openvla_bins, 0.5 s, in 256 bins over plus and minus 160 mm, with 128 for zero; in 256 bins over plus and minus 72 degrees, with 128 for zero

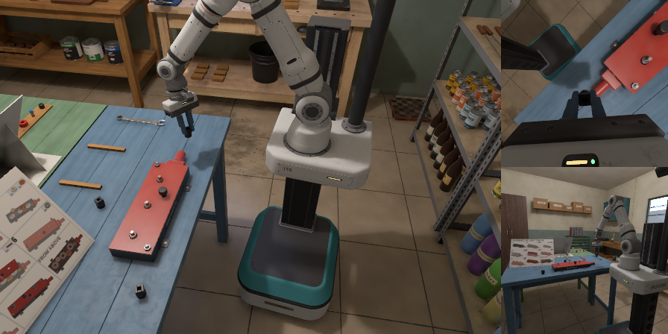R -221 -133 1256, 15 82 55, -74 46 -49, 21. Base. Camera 898, 1 -73 -68

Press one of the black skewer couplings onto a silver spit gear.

81 183 70 128 149 147 21 128 128 128
